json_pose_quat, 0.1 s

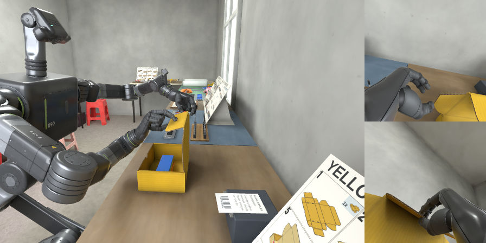R 542 -2 210, 100 0 0, 0 -1 100, 0, tips 16 39 124, 23 53 126, 9 54 126, -10 43 56, -22 42 51. L 578 205 194, 26 -72 -64, -94 -34 0, 26, tips 15 -26 125, 24 -67 125, 6 -67 125, -10 -40 67, -21 -39 59. Base. Camera 644 -730 421, -9 96 -28, 100 10 0
{"right": {"position": [0.542, -0.002, 0.210], "rotation": [0.497, 0.500, 0.500, 0.503], "gripper": 0.000, "thumb": [0.016, 0.039, 0.124], "index": [0.023, 0.053, 0.126], "middle": [0.009, 0.054, 0.126], "ring": [-0.010, 0.043, 0.056], "little": [-0.022, 0.042, 0.051]}, "left": {"position": [0.578, 0.205, 0.194], "rotation": [0.241, 0.744, -0.519, 0.346], "gripper": 0.026, "thumb": [0.015, -0.026, 0.125], "index": [0.024, -0.067, 0.125], "middle": [0.006, -0.067, 0.125], "ring": [-0.010, -0.040, 0.067], "little": [-0.021, -0.039, 0.059]}, "base": [0.000, 0.000, 0.000]}

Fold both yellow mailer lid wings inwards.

{"right": {"position": [0.542, -0.002, 0.217], "rotation": [0.465, 0.531, 0.536, 0.464], "gripper": 0.001, "thumb": [0.016, 0.038, 0.124], "index": [0.023, 0.053, 0.125], "middle": [0.008, 0.055, 0.126], "ring": [-0.011, 0.043, 0.056]}, "left": {"position": [0.579, 0.205, 0.194], "index": [0.024, -0.067, 0.126]}}
